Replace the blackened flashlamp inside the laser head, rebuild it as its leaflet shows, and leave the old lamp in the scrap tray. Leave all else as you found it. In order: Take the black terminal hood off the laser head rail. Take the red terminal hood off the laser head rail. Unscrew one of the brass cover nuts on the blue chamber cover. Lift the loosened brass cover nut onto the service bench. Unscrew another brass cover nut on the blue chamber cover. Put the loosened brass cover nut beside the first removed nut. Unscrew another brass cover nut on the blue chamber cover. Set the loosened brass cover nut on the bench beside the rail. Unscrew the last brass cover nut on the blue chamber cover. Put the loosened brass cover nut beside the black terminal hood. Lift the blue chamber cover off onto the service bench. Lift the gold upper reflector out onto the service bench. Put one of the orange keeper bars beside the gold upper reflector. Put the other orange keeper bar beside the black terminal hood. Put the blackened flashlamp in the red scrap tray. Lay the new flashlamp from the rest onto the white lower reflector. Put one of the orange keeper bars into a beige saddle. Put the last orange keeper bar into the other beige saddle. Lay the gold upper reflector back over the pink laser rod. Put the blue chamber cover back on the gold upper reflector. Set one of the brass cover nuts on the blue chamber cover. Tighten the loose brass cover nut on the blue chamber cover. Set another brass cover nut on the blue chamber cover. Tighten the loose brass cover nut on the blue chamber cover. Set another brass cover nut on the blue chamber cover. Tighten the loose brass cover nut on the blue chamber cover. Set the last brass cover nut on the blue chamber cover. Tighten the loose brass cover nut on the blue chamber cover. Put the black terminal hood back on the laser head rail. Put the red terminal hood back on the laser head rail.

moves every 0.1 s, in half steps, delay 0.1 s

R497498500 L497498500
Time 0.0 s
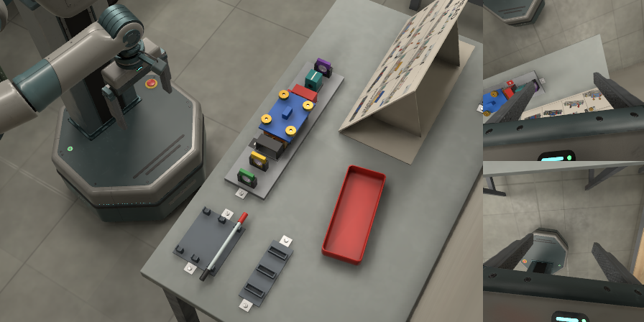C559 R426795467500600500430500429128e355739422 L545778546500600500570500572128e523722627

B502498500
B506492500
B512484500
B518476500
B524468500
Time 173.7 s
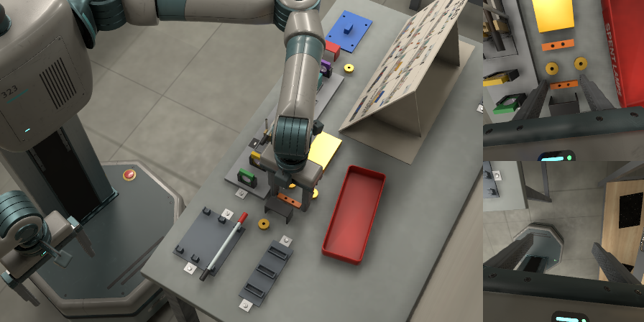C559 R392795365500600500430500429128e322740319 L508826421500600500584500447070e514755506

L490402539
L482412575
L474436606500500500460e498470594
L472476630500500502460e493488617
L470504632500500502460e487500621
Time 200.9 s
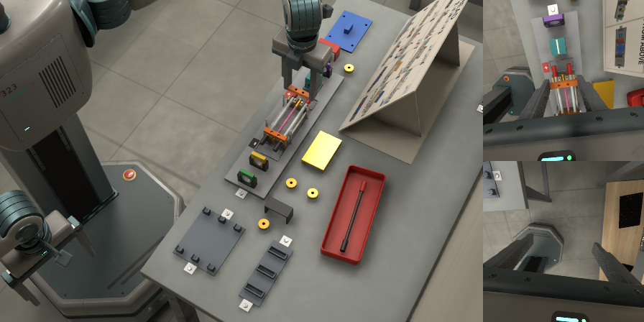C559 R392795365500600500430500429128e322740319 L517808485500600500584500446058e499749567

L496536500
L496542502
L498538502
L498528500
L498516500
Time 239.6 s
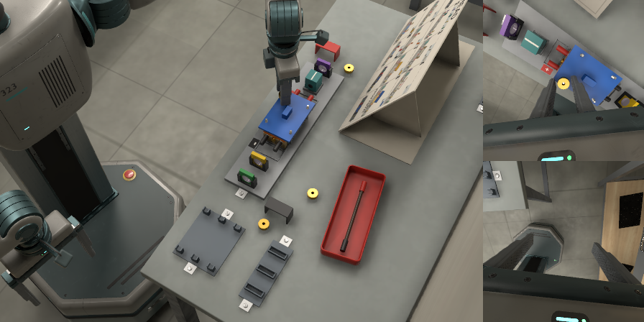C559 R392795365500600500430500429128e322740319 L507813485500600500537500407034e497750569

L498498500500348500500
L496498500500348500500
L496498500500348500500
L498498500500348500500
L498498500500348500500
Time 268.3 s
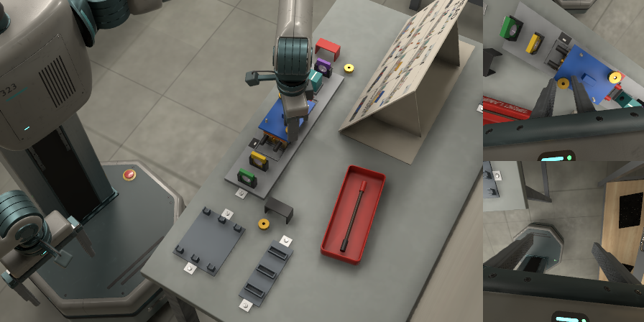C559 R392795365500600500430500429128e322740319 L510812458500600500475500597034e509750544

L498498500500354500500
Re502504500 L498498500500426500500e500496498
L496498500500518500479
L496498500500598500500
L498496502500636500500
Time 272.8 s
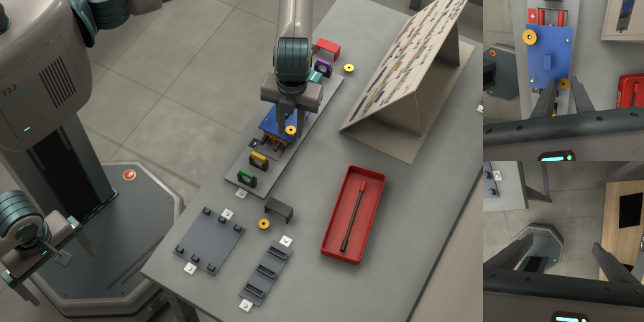C559 R392795365500600500430500429128e322740319 L510813458500600500599500488033e509750543

L498496500500348500500e504498496
L498498500500348502500
L498498500500348502500
L498498500500348500500e502498498
L498498502500348500500
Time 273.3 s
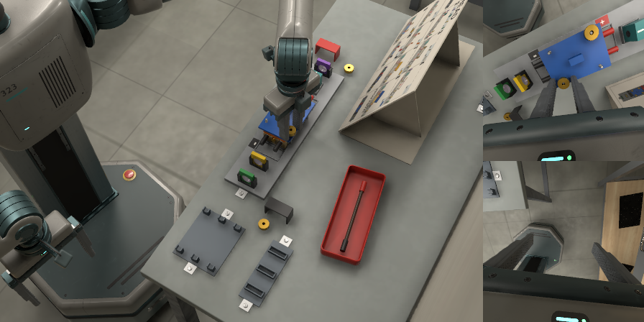C559 R392795365500600500430500429128e322740319 L510812458499600500558501581033e509750543

L498498500500348500500
L498498500500348500500
Re500502500 L498498500500348500500e502496496
L498498502500348500500
L498498502500348500500
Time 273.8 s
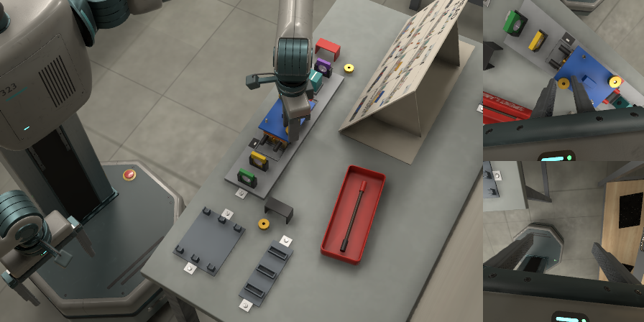C559 R392795365500600500430500429128e322740319 L510813458500600500457500590033e509749543

L498496502500362500500
L496498500500406500500
hold
hold
hold
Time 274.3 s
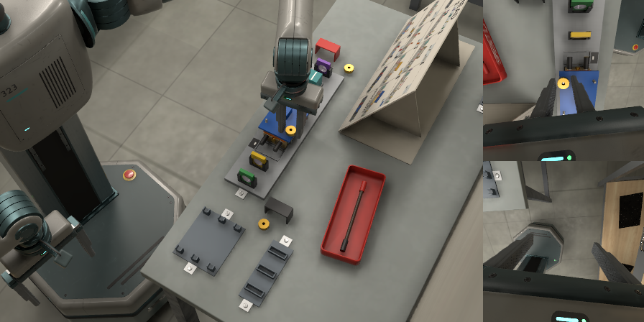C559 R392795365500600500430500429128e322740319 L510812458500600500408500539033e509750543

hold
L498498502500546500480
L498498502500594500500e498498498
L498498502500634500500
L498498502500648500500
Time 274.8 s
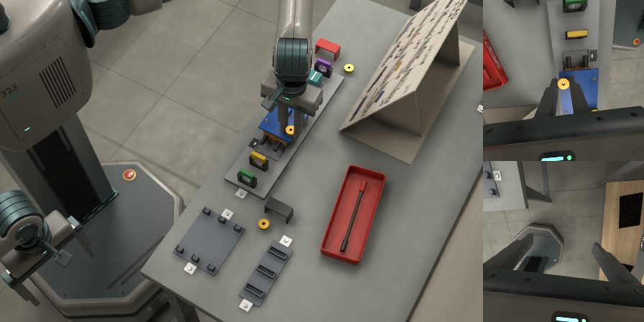C559 R392795365500600500430500429128e322739319 L510812458500600500422500563024e509749543

L498498502500650500500e504500498
L498498502500652500500
L498498500500652500500
L498498500500652500500
Re502504500 L498498500500652500500e502498496
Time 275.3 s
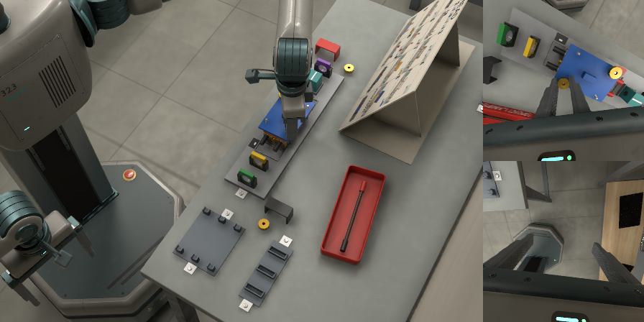C559 R392795365500600500430500429128e322739319 L510813458500600500517500599024e509750543

L498498500500652500500
L498498500500652500500
L498498500500652500500
L498498500500652500500
L498498500500652500500e502500498
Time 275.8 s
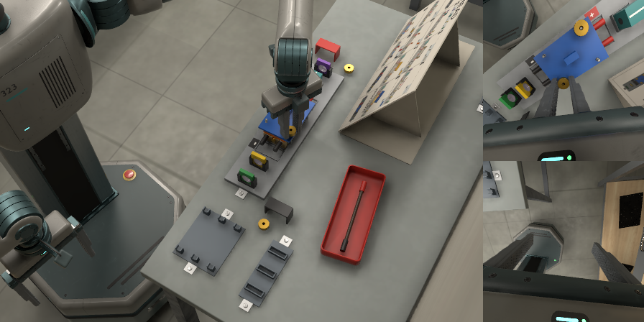C559 R392795365500600500430500429128e322740319 L510813458500600500594500533024e509750543

L498498500500652500500
L498498500500652500500
L498498500500652500500
L496498500500652500500e502500496
L496498500500652500500
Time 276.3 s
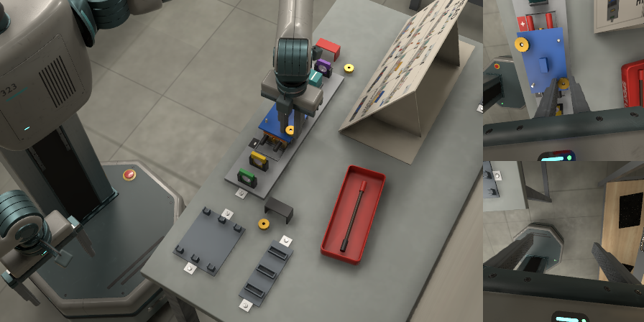C559 R392795365500600500430500429128e322739319 L510813458500600500574500433024e509750543

L496498500500652500500
L496498500500652500500
L496498502500652500500e502500496
L496498502500652500500
L496498502500652500500
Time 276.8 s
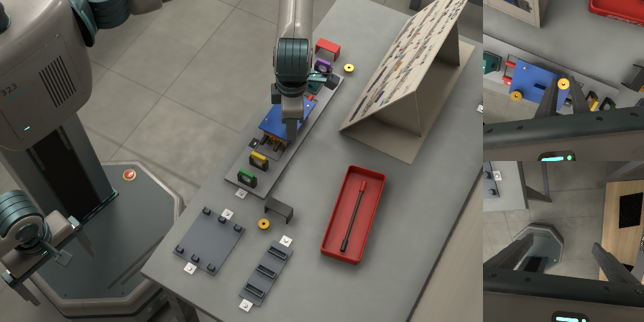C559 R392795365500600500430500429128e322740319 L510813458500600500477500403024e509750543

L496498502500652498500e502498496
L496498502500652498500
L498498502500650498500
L498498502502584500500
L498498502502492500510
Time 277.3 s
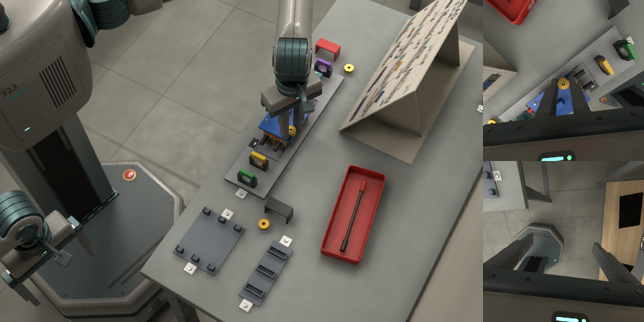C559 R392795365500600500430500429128e322740319 L510813458500600499404500472024e509750544

L498498502502408500509e504498492
L498498500500366500500
L498498500500352500500
L498498500500350500500e502500498
L498498500500348500500
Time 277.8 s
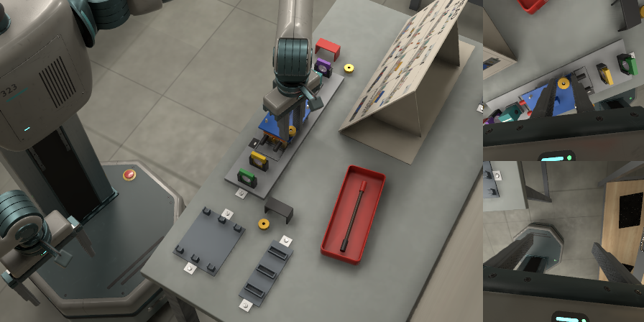C559 R392795365500600500430500429128e322740319 L510813458500600500440500420033e509750543

L498498500500348500500
L496498502500348500500e504496496
L496498502500348500500
L498498502500348500500
L498498500500348500500
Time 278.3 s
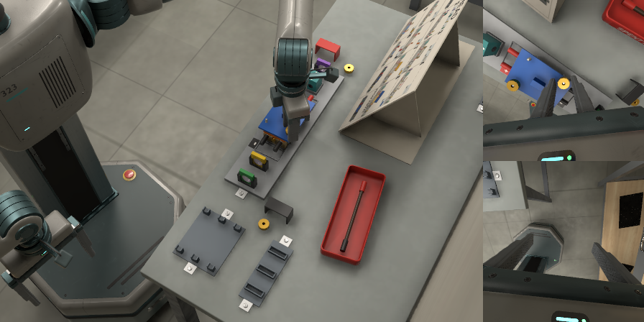C559 R392795365500600500430500429128e322740319 L510813458500600500541500409033e509750543

L498498500500348500500e504498494
L498498500500348500500
L498498500500348500500
L498498500500348500500
L498498500500348500500e502498496
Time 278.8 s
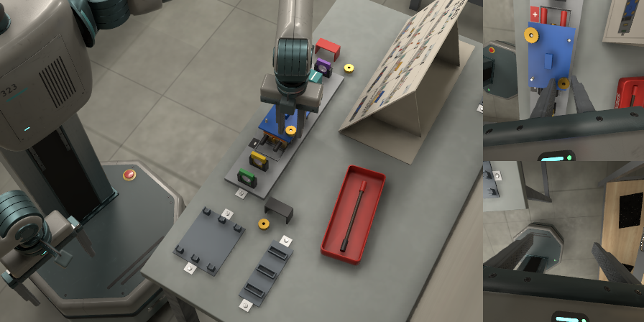C559 R392795365500600500430500429128e322740319 L510813458500600500600500492033e509750543

L498498500500348502500
L498498500500348502500
L498498502500348500500
L498498502500348500500e502498498
L498498500500348500500
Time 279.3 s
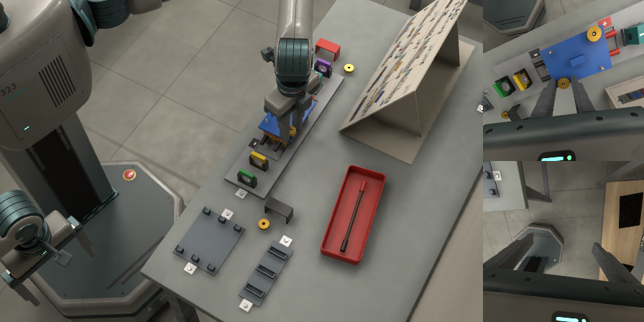C559 R392795365500600500430500429128e322739319 L510813458500600500555500584033e509750543

L498496500500348500500
L498498500500348500500
Re502504500 L498498500500348500500e502496498
L498498500500348500500
L498498502500348500500
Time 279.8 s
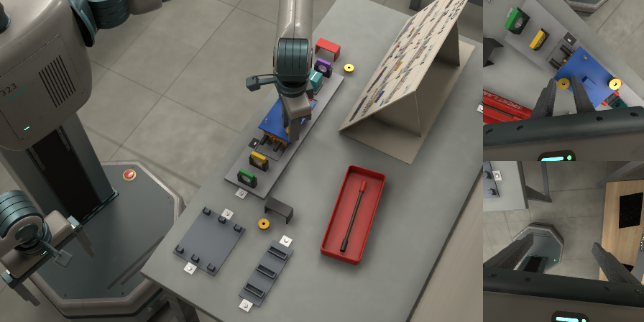C559 R392795365500600500430500429128e322740319 L510813458500600500453500588033e509749543

L498496502500392500500
L496498502500480500500
L498498500498570500480
L498498500498626500500e502500500
L498498500500646500500
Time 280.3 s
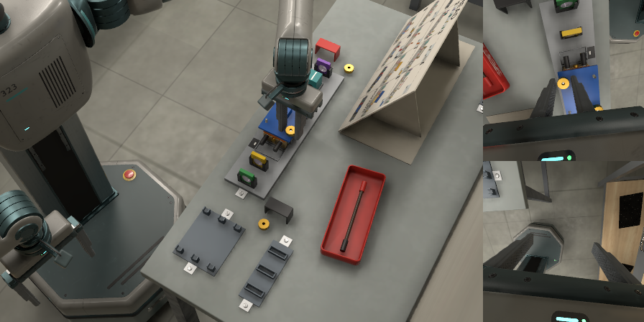C559 R392795365500600500430500429128e322740319 L510813458500600500428500570024e509750543

L496498500500650498500
L496498500500652498500
Re502504500 L496498500500652500500e502498496
L496498500500652500500
L496498500500652500500
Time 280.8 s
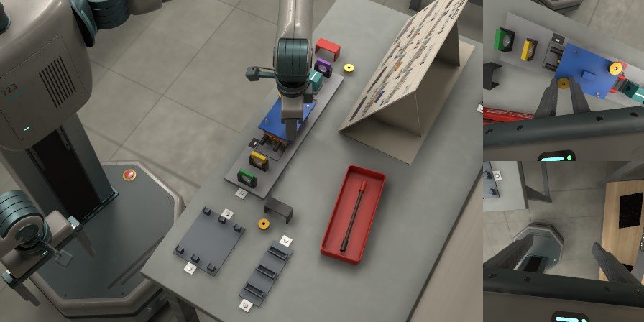C559 R392795365500600500430500429128e322740319 L510813458500600500515500599024e509750543

L496498502500652500500
L496498502500652500500
L496498502500652500500e502500496
L496498502500652500500
L496498502500652500500
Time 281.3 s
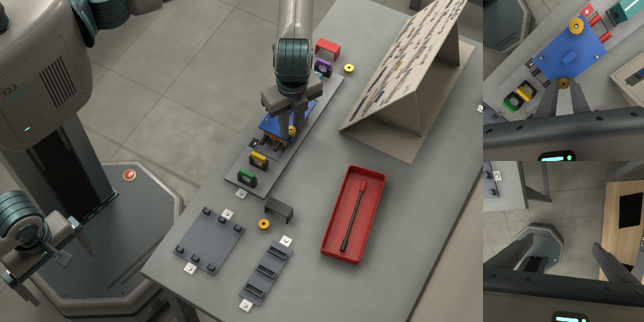C559 R392795365500600500430500429128e322740319 L510813458500600500597500525024e509750543

L498498502500652500500
L498498502500652500500e502500496
L498498502500652500500
L498498502500652500500
L498498502500652500500
